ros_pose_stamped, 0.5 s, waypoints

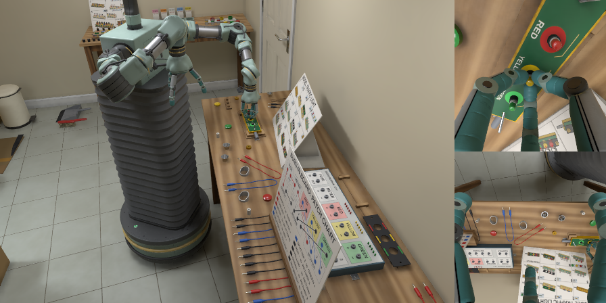R 371 -258 401, 0 0 -100, 0 100 0, 142, tips 0 -82 147, 71 41 147, -71 41 147. L 481 222 52, 0 0 -100, 2 100 0, 6, tips 0 11 147, 10 -5 147, -9 -5 146. Base. Camera 1000 -1351 1016, -31 75 -58, 93 36 -4
right_pose: {position: {x: 0.3708, y: -0.2583, z: 0.4015}, orientation: {x: 0.000, y: -1.000, z: -0.001, w: 0.001}}
right_gripper: {position: 0.1421}
right_thumb: {thumb_x: 0.0000, thumb_y: -0.0818, thumb_z: 0.1467}
right_index: {index_x: 0.0707, index_y: 0.0408, index_z: 0.1467}
right_middle: {middle_x: -0.0707, middle_y: 0.0408, middle_z: 0.1467}
left_pose: {position: {x: 0.4811, y: 0.2221, z: 0.0518}, orientation: {x: -0.008, y: -1.000, z: 0.000, w: 0.001}}
left_gripper: {position: 0.0057}
left_thumb: {thumb_x: 0.0000, thumb_y: 0.0105, thumb_z: 0.1466}
left_index: {index_x: 0.0099, index_y: -0.0054, index_z: 0.1466}
left_middle: {middle_x: -0.0094, middle_y: -0.0051, middle_z: 0.1463}
base: {forward: 0.0000, left: 0.0000, turn_left: 0.000}

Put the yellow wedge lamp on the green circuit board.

right_pose: {position: {x: 0.3712, y: -0.2587, z: 0.4013}, orientation: {x: 0.000, y: -1.000, z: -0.001, w: 0.001}}
left_pose: {position: {x: 0.4809, y: 0.2221, z: 0.0519}, orientation: {x: -0.008, y: -1.000, z: 0.000, w: 0.001}}
left_gripper: {position: 0.0189}
left_thumb: {thumb_x: 0.0000, thumb_y: 0.0184, thumb_z: 0.1467}
left_index: {index_x: 0.0169, index_y: -0.0093, index_z: 0.1467}
left_middle: {middle_x: -0.0164, middle_y: -0.0090, middle_z: 0.1465}
base: {forward: 0.0001, left: -0.0004, turn_left: 0.000}
